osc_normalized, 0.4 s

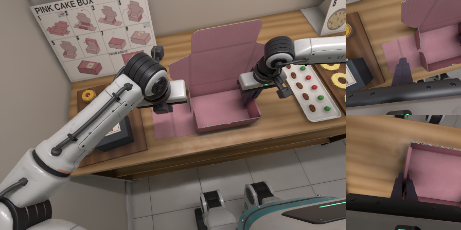R 478 -47 22, 0 -2 -100, 0 100 -2, 7. L 458 256 127, 20 -11 -97, -12 -99 8, 0. Base. Camera 209 248 627, 41 0 -91, -17 -98 -8

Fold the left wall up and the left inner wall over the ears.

[-0.002, -0.001, -0.014, 0.000, 0.000, 0.000, 0.89, 0.098, 0.450, -0.298, 0.164, 0.271, 0.159, 1.00, 0.000, 0.000, 0.000]
